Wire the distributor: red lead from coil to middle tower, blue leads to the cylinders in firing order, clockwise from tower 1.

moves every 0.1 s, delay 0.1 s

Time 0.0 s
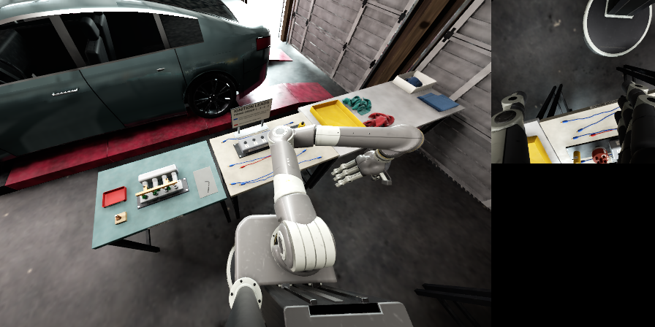C557 R628674340500600500400500497152t500408676i530590678m500590678r470590678e535632362

hold
Ri500503499r500503499
Ri500513494r500513494
Ri500520490r500520490
Ri500528482r500528482
Ri500522485r500522485
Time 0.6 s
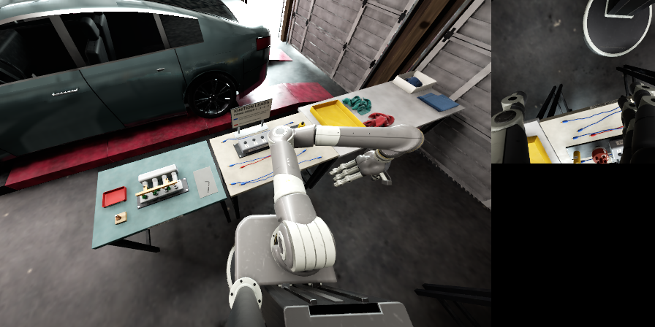C557 R628674340500600500400500497152t500408676i530609669m500590678r470609669e535632362

Ri500515489r500515489
Ri500507494r500507494
hold
Rt500501500m500499500
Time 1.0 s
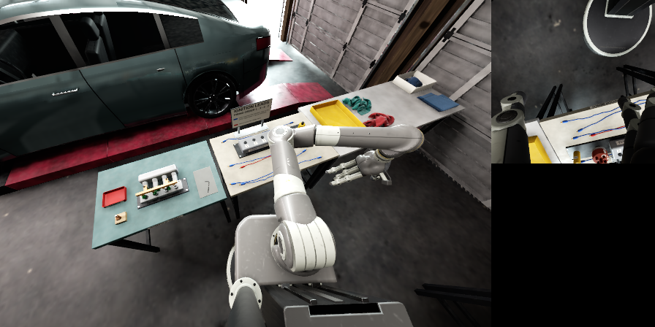C557 R628674340500600500400500497152t500407676i530622659m500590678r470622659e535632362

R495501502t500509500m500491500
R487502505t500512500m500488500
R478504508t500511500m500489500
R471505511t500509499m500490499
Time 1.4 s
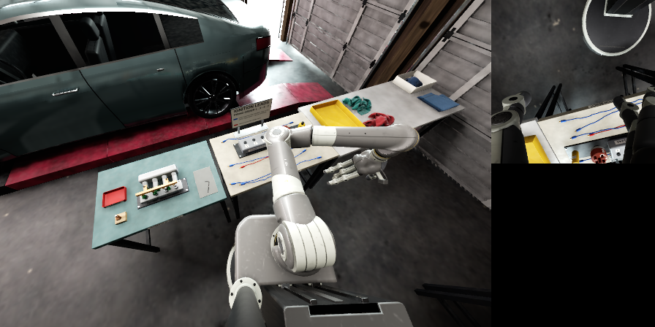C557 R622675342500600500400500497137t500418676i530621661m500578679r470621661e529633361

R468506513t500508499m500489499
R467506513t500507499m500489499
R470506511t500506500m500488500
R477505509t500507500m500487500
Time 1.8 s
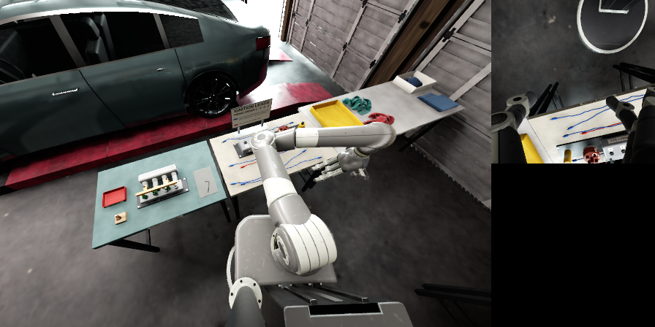C557 R609677348501600500400501497115t500427676i530621661m500565678r470621661e515638358

R486503506t500508500m500487500
Rt500509500m500487500
Rt500509500m500488497
Rt500509500m500488492
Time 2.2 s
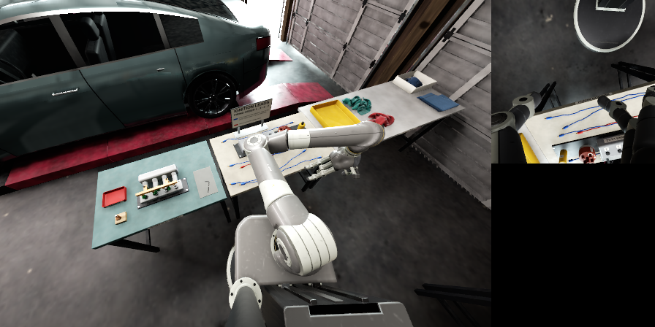C557 R605678349500600500400500497091t500435676i530621661m500549677r470621661e511639357

Rt500509500m500487486
Rt500510500m500487486
Rt500510500m500489490
Rt500510498m500490495
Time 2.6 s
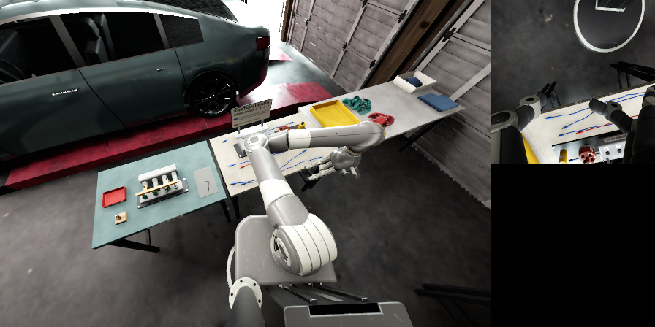C557 R605678349500600500400500497064t500445676i530621661m500533662r470621661e511638357

Rt500512492m500491499
Rt500512487m500494499
Rt500512484m500496500 B500500497
Rt500512488 B502500488
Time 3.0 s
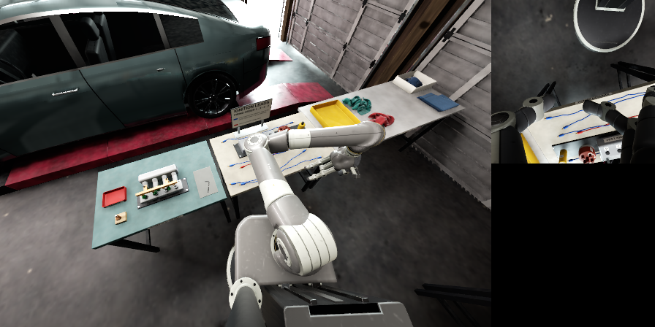C557 R605678349500600500400500497040t500461664i530621661m500524660r470621661e511638357

Rt500509493 B503500477
Rt500507498 B505500466
Rt500505500 B506500457
Rt500506501 B507500448
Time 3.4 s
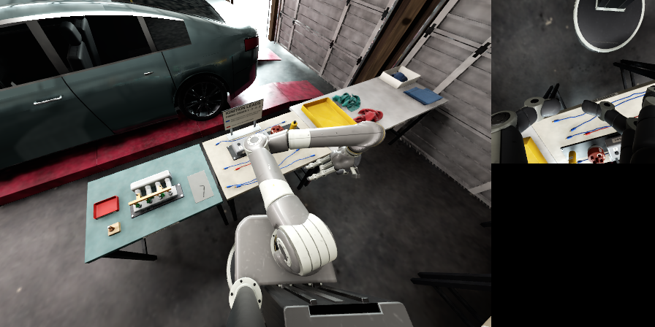C557 R605678349500600500400500497030t500470657i530621661m500523660r470621661e511638357

R501500500t500504500i500503497m500497499r500503497 B508500441
Rt500500501i500504496m500499500r500504496 B509499434
Rt500500499m500498499 B510499428
Rt500501500i500503497m500501500r500503497 B510499425
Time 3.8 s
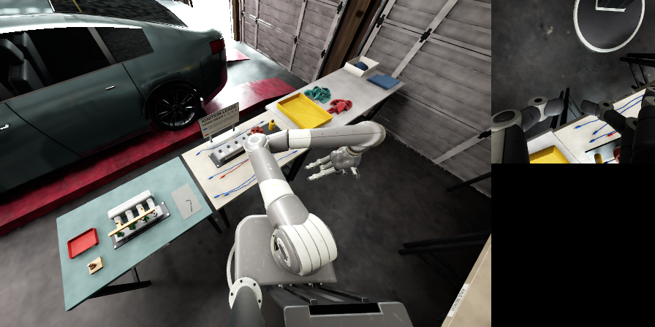C557 R605678349500600500400500497026t500473658i530620661m500522660r470620661e511638357

R500500499 B511499423
Ri500503497r500503497 B511499422
Ri500503497r500503497 B511499422
Ri500506494r500506494 B510499424
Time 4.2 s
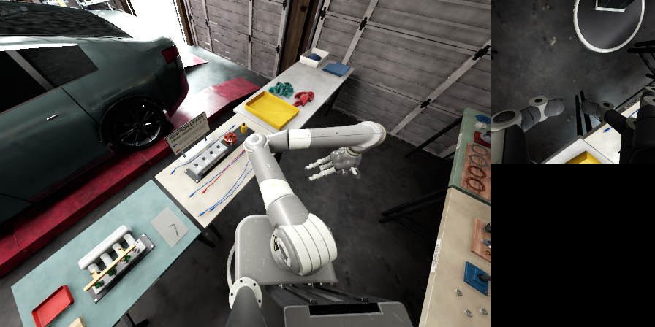C557 R605678349500600500400500497025t500474658i530618663m500523660r470618663e511638357

B510499427
Ri500507494r500507494 B509499433
B508499439
Ri500503497r500503497 B507499446
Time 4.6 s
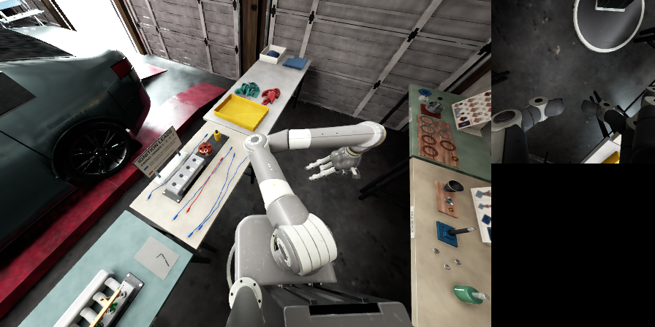C557 R605678349500600500400500497025t500474658i530622660m500523660r470622660e511638357

Ri500503497r500503497 B507499454
B505500464
R499500501i500505496r500505496 B504500474
B502500484
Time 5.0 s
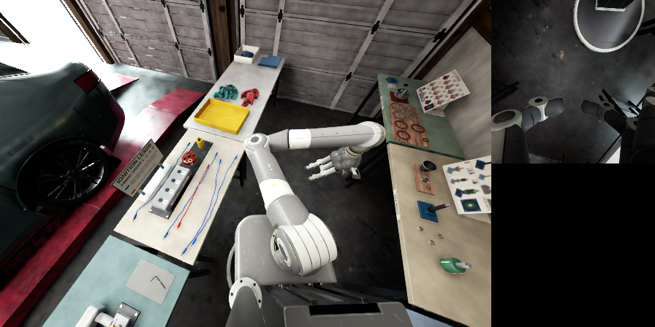C557 R605678349500600500400500497025t500474658i530622660m500523660r470622660e511638357

R499499500 B502500493
Ri500501499r500501499 B506500499
B517500500
R500501502 B529500501
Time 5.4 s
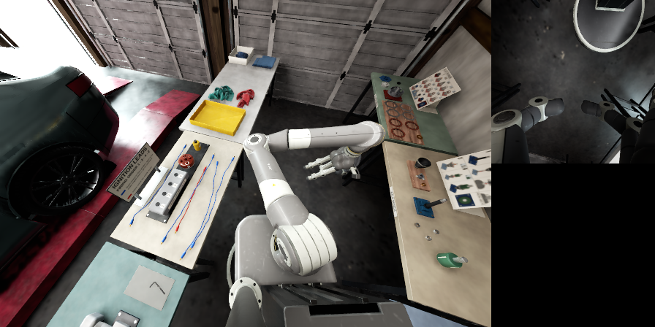C557 R605678349500600500400500497025t500474658i530625657m500523660r470625657e511638358

B539500501
B548500502
B555500501
B561500501
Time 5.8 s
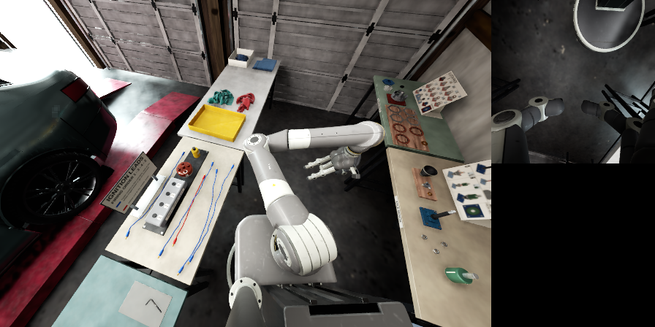C557 R605678349500600500400500497025t500474658i530625657m500523660r470625657e511638357

B564500501
B565500501
B564500500
B562500500
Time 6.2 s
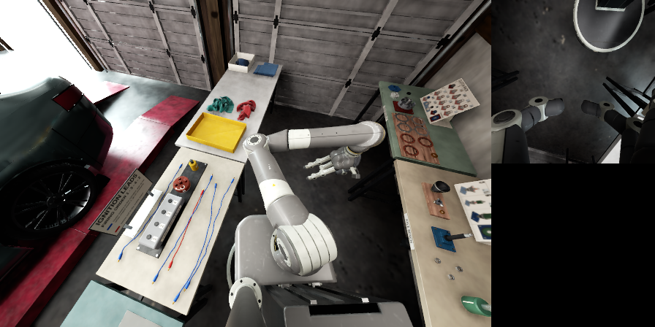C557 R605678349500600500400500497025t500474658i530625657m500523660r470625657e511638357

B556500500
B549500500
B540500500
B531500500
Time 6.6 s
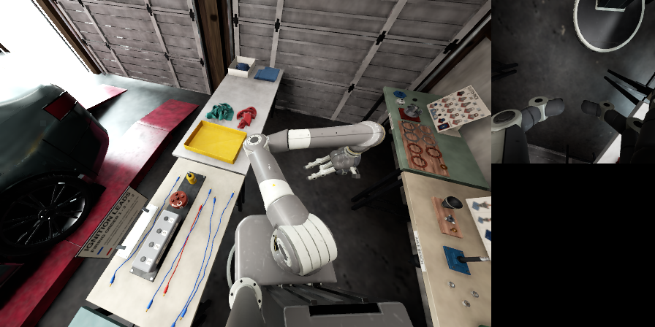C557 R605678349500600500400500497025t500474658i530625657m500523660r470625657e511638357

B520500500
B509500500
B502500504
B500500511
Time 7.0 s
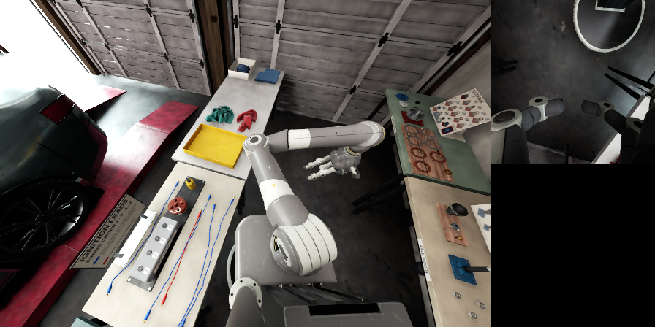C557 R605678349500600500400500497025t500474658i530625657m500523660r470625657e511638357

B502500521
R499500501 B504500530
B505500539
B505500548
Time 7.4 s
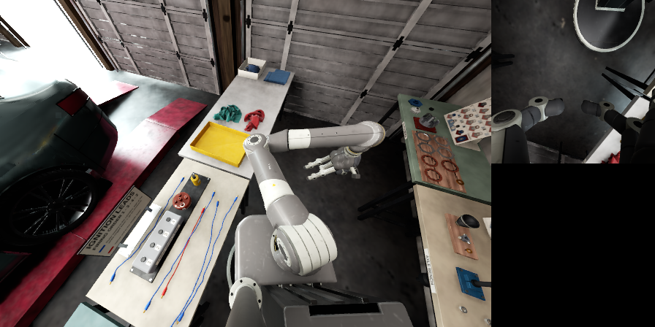C557 R605678349500600500400500497025t500474658i530625657m500523660r470625657e511638357

B506500556
R499500500 B507500562
R499500501 B508500567
B509500572
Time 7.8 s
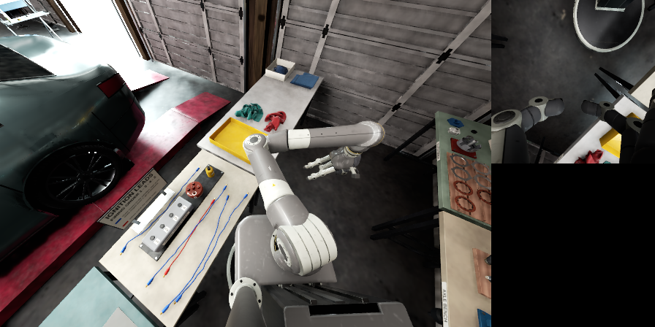C557 R604678349500600500400500497025t500474658i530625657m500523660r470625657e511638357

B509501577
B509501580
B510501580
B510501580
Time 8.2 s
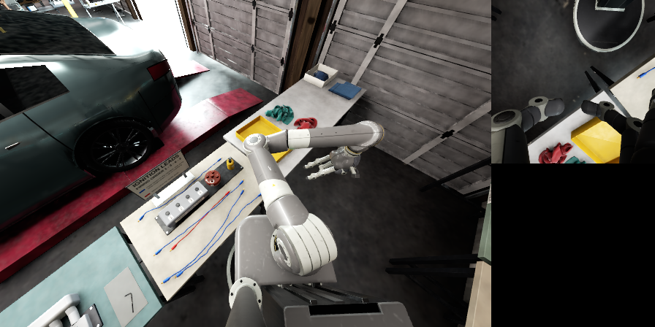C557 R604678349500600500400500497025t500474658i530625657m500523660r470625657e511638357

B509501580
B509501578
B509501575
R500500500 B509501571
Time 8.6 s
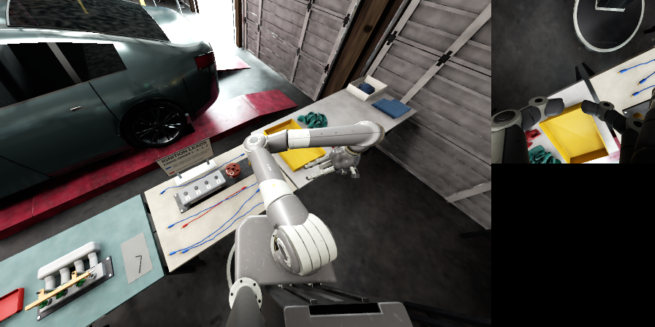C557 R604678349500600500400500497025t500474658i530625657m500523660r470625657e511638357

B508500565
B507500559
B506500553
B505500546
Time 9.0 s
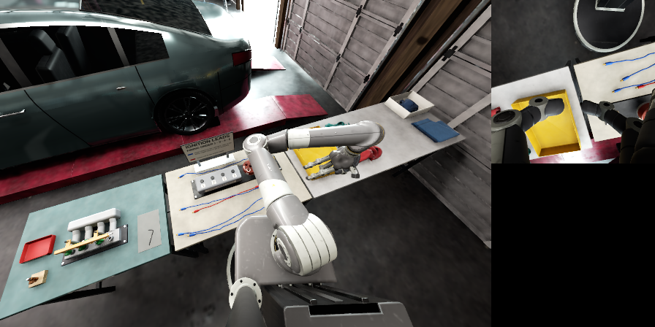C557 R604678349500600500400500497025t500474658i530625657m500523660r470625657e511638357

B504500537
R501500499 B503500528
B503500519
B502500509
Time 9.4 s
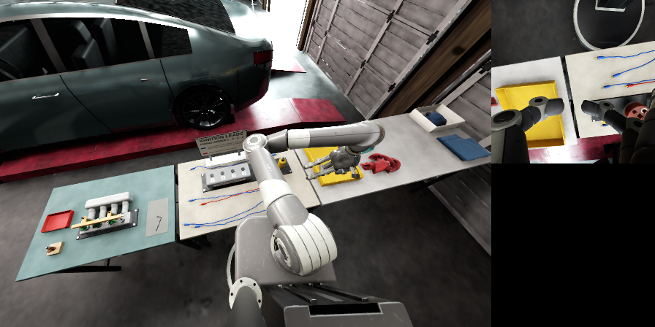C557 R605678349500600500400500497025t500474658i530625657m500523660r470625657e511638357

R501500500
hold
hold
hold
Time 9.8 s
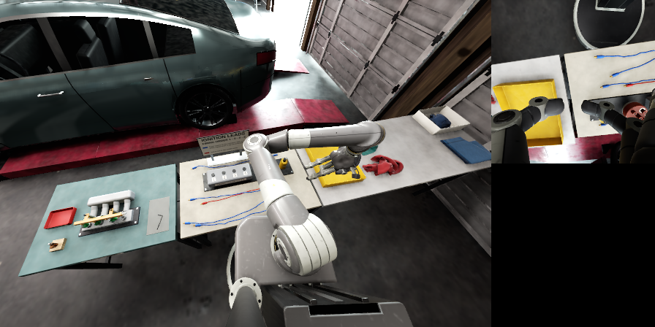C557 R605678349500600500400500497025t500474658i530625657m500523660r470625657e511638357

hold
R500499500
Re500499501
Re500500502
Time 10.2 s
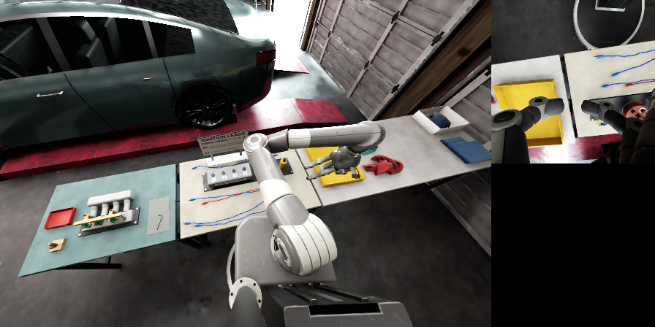C557 R605677349500600500400500497025t500474658i530625657m500523660r470625657e511638357

Re501500503
Re501500503
Re501500503
R500500500
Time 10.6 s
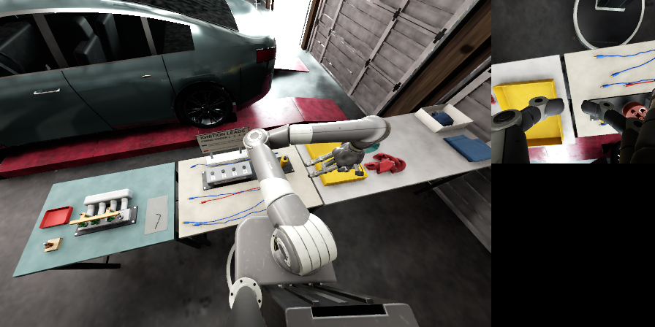C557 R605670349500600500400500497025t500474658i530625657m500523660r470625657e511631358

Re500501501
hold
hold
hold
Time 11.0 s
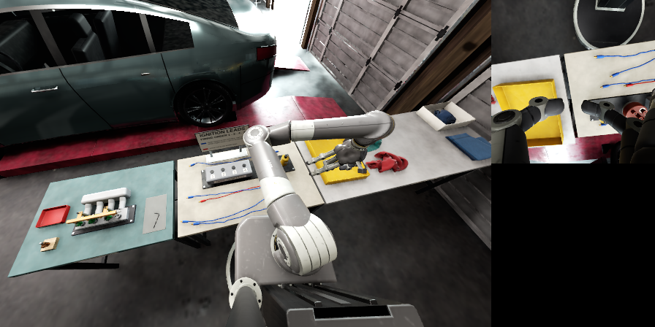C557 R605667349500600500400500497025t500474658i530625657m500523660r470625657e511628359

hold
hold
Re498492500
Re495483500
R500500500e494477501
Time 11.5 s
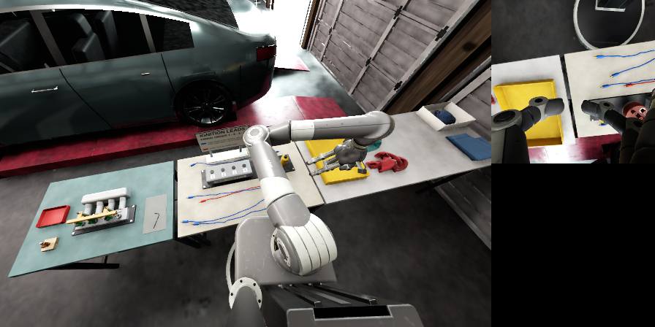C557 R605668349500600500400500497025t500474658i530625657m500523660r470625657e510625359

Re493476500
Re494475498
Re496477498
Re494476497
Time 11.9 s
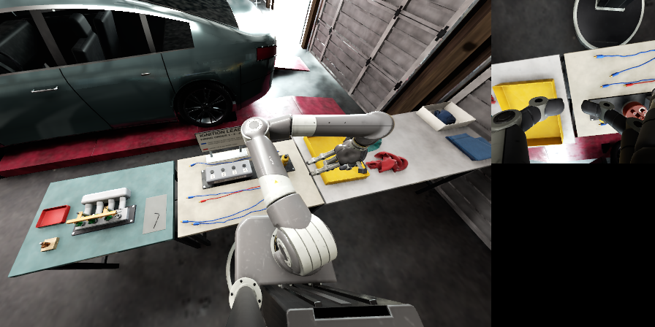C557 R605668349500600500400500497025t500474658i530625657m500523660r470625657e508614358

Re494473496
Re497475496
Re497473495
Re498472494
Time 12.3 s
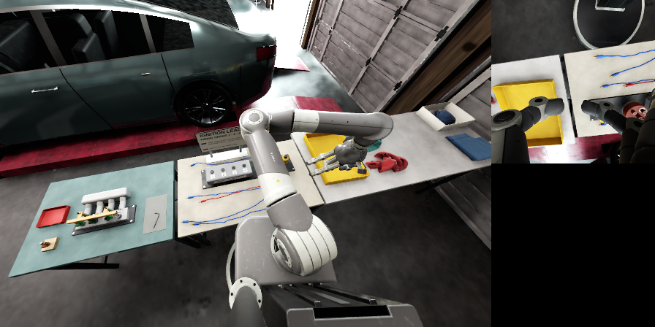C557 R605668349500600500400500497025t500474658i530625657m500523660r470625657e507602356

Re499472493
Re500473493
Re501472492
Re502471491
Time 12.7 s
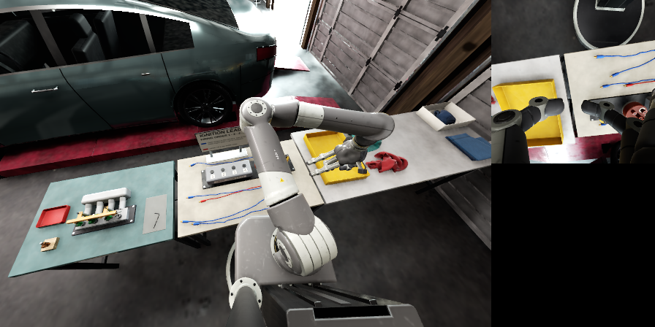C557 R605668349500600500400500497025t500474658i530625657m500523660r470625657e507590353

R498502500500498500500e500476491
R494506502500492499500e495488493
R489512504500486499500
R485517506500480499500e489491492
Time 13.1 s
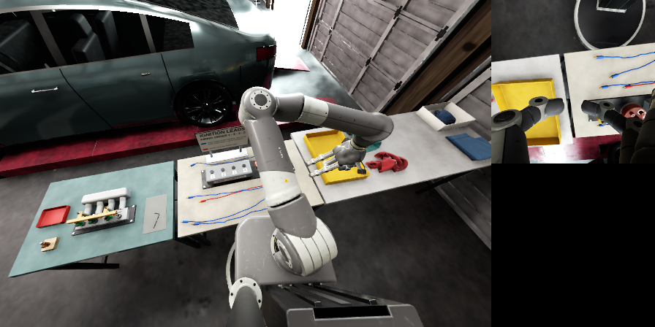C557 R603670350500600500401500489025t500474658i530625657m500523660r470625657e505583350

R482520507500476499500
R481521507500474499500
R480522507500474499500
R480522507500474499500
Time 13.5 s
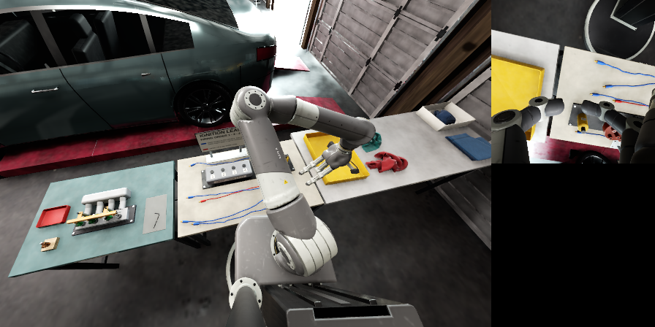C557 R595679353501600500412501453025t500474658i530625657m500523660r470625657e499581347

R481522507500474498500
R481522507499474498500
R480522507499474497500
R480522508500475497500
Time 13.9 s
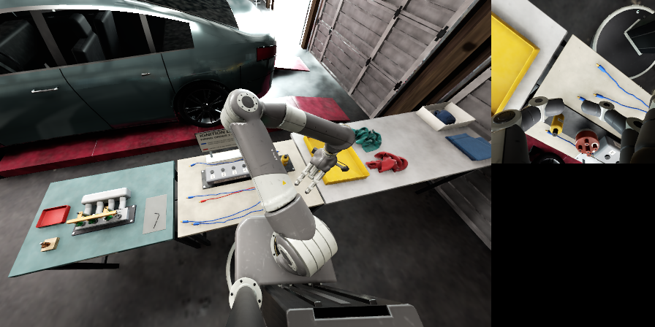C557 R587689356504600500437503422025t500474658i530625657m500523660r470625657e493582344

R481522508500475497500
R481522508499474496500
R480522507499475495500
R480521507499475494500
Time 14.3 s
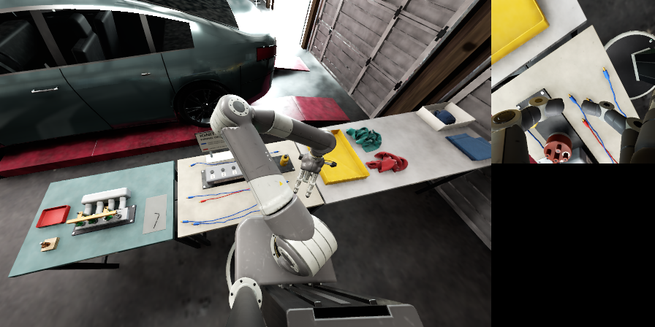C557 R578699360509600502472504404025t500474658i530625657m500523660r470625657e485585340

R481522507498475492500
R481522508498476491500
R481522508497477491500
R481522508497477491500
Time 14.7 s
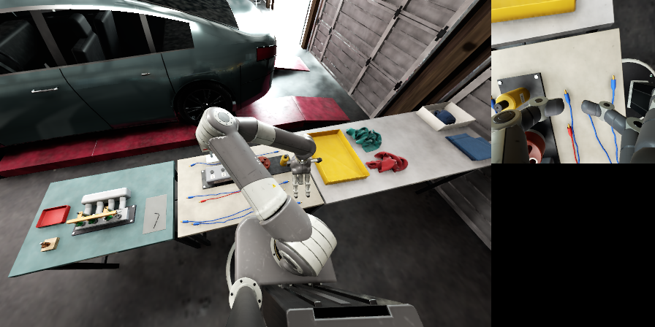C557 R570709363520598504510502401025t500474658i530625657m500523660r470625657e473593334

R483524507497480491500e473529482
R488527505498486493500e479533487
R492528503499491496500e488528494
R497525501499496498500
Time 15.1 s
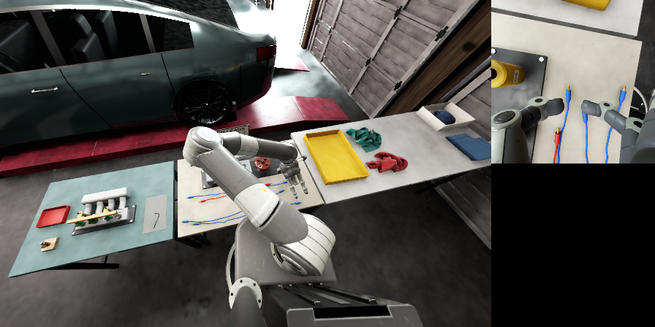C557 R564720366530595506536495407025t500474658i530625657m500523660r470625657e465605329

R500518500
R500509500
hold
hold
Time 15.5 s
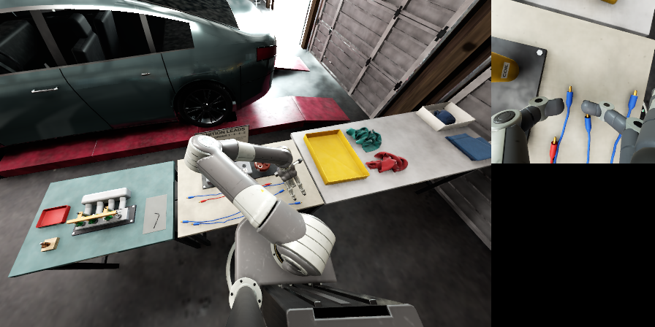C557 R563727366531595506538493408025t500474658i530625657m500523660r470625657e464610329

R500507500501501500500
R500514500501502500500
R500519501500503499500
R500521501500503499500
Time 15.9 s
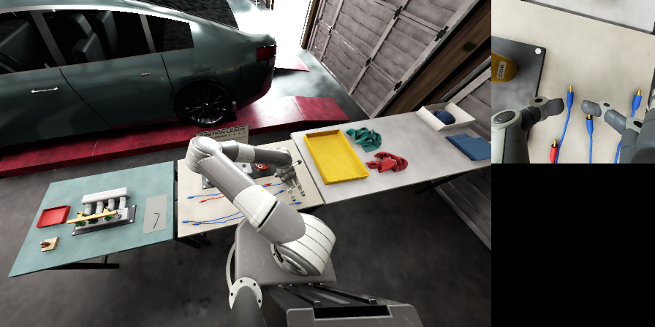C557 R563731366531595506536494407025t500474658i530625657m500523660r470625657e464614330

R500518500
R501513500501501500500
R500510500
R500508500
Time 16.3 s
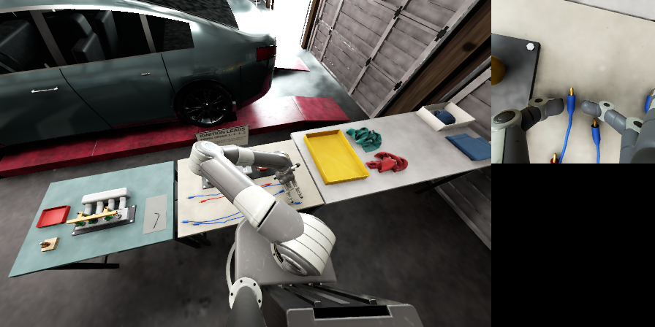C557 R563738366532595505533494406025t500474658i530625657m500523660r470625657e465619331

R500506500
R500505500
Rt500500501
R500504499
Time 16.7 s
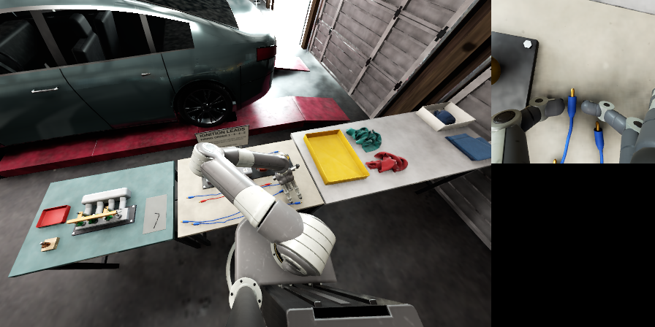C557 R563740367532595506533495406024t500475656i530625657m500523660r470625657e465620331

Rt500499502
Rt500499503
Rt500502502m500496500
Rt500503502
Rt500503501m500495500
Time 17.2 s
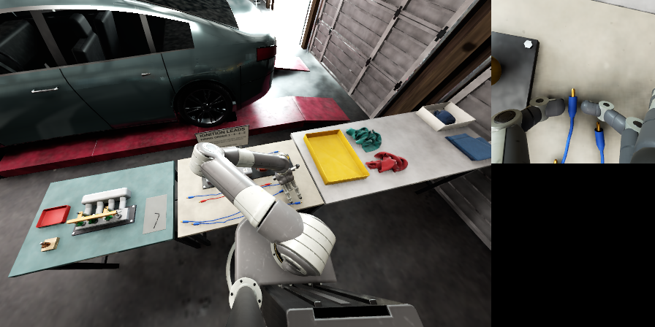C557 R563740367532595507533495406020t500477656i530625657m500520660r470625657e465620331

R501504498t500503501m500495500
Rm500496500
Rt500502502m500496501
Rt500502502m500496501
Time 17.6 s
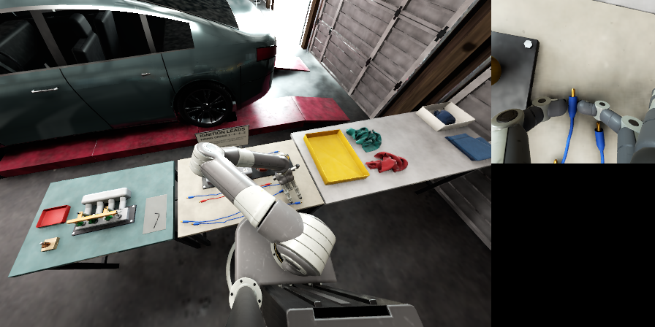C557 R563740367532595506533495406013t500479656i530625657m500515660r470625657e465620331

Rt500503502m500496501
Rt500503501m500495500
Rt500501500m500496498r500499501
Rt500506497i500496504m500488493r500495504
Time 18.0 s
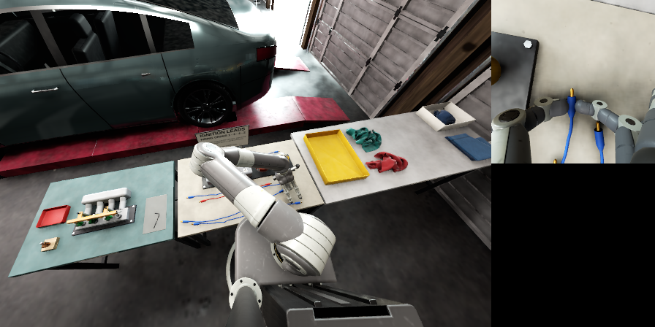C557 R563740367532595506533495406008t500481657i530625657m500513660r470625657e465620331

Rt500511494i500493506m500480487r500493506
Rt500513494i500493506m500478486r500493506
Rt500514493i500492506m500478486r500493506
Ri500492506r500493506
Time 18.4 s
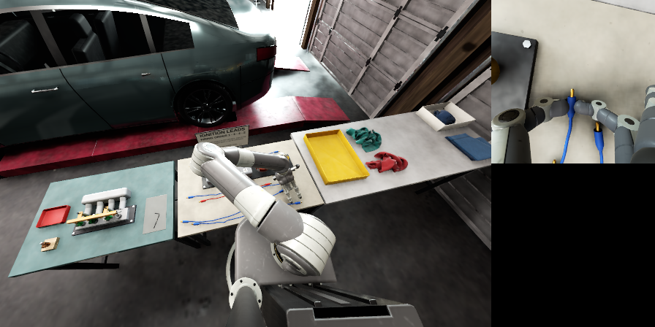C557 R564740366532595506533494406006t500482656i530617663m500511659r470623659e465620331

Ri500492506r500492506
Ri500492505
Ri500508493r500504496
Ri500511491
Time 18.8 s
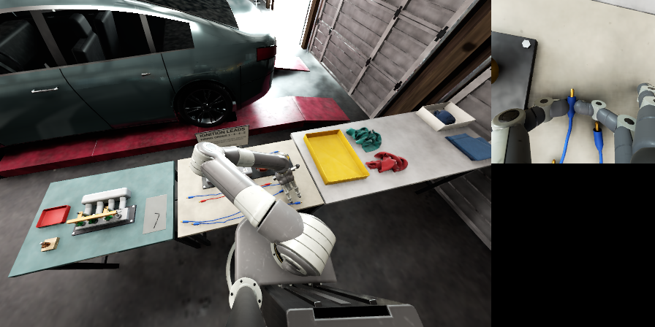C557 R564740366532595505533494406006t500482656i530610668m500511659r470622659e465620331

Ri500513490r500502498
Ri500508493r500500501
Ri500506495m500477485r500499501
hold
